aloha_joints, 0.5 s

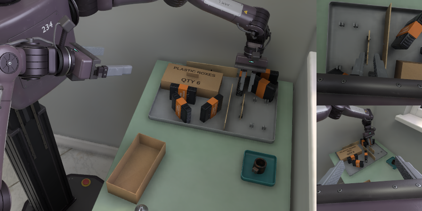R joints 61 26 -26 145 -84 -11 -72, 327 65 478, 29 86 -42, 96 -26 13, 110. L joints 86 55 -127 34 -57 53 -169, 512 563 108, 13 -36 -92, -94 -34 0, 18. Torso joints 847. Base. Camera 832 -454 1052, -40 57 -72, 82 58 0
[1.495, 0.957, -2.215, 0.598, -0.998, 0.921, -2.948, 0.17, 1.068, 0.460, -0.451, 2.523, -1.463, -0.194, -1.257, 1.00, 0.847, 0.000, 0.000, 0.000]

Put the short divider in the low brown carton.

[1.430, 0.954, -2.099, 0.680, -0.947, 0.794, -2.861, 0.17, 1.068, 0.460, -0.451, 2.522, -1.462, -0.194, -1.258, 1.00, 0.847, 0.000, 0.000, 0.000]
